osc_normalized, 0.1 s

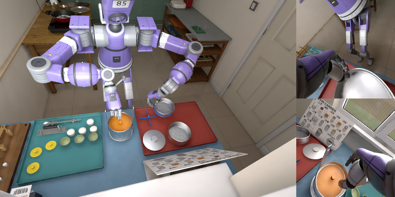R 465 -34 187, 1 3 -100, 99 11 1, 33, tips 15 14 124, 15 80 125, 6 43 75, -10 40 66. L 352 217 103, 8 12 -99, 55 82 15, 0, tips 16 -40 124, 22 -53 125, 5 -52 125, -13 -48 121. Base. Camera 990 -51 879, -65 22 -73, 22 97 10

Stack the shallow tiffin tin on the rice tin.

[-0.002, -0.074, 0.069, 0.014, -0.002, 0.009, 0.31, 0.000, 0.000, 0.000, 0.000, 0.000, 0.000, 0.000, 0.000, 0.000, 0.000, 0.000, 0.000, -0.032, -0.132, 0.047, 0.002, -0.001, -0.042, 1.00, 0.000, 0.000, 0.000, 0.000, 0.000, 0.000, 0.000, 0.000, 0.000, 0.000, 0.000, 0.000, 0.000, 0.000, 0.000]
